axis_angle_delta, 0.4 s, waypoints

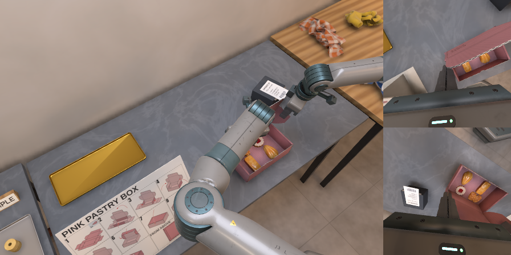R 713 -78 173, 22 3 -98, -44 89 -8, 1. L 682 165 174, 22 3 -98, -20 -98 -7, 1. Base. Camera 296 528 1057, 50 -24 -83, -46 -89 -2

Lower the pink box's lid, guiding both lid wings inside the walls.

right position: -2.1 1.2 -1.5; rotation: 0.32 -0.35 -0.88 26.2; gripper: 0.0
left position: -1.6 -1.7 -1.5; rotation: -0.23 -0.42 0.88 26.2; gripper: 0.0
base: 0.0 0.0 0.0
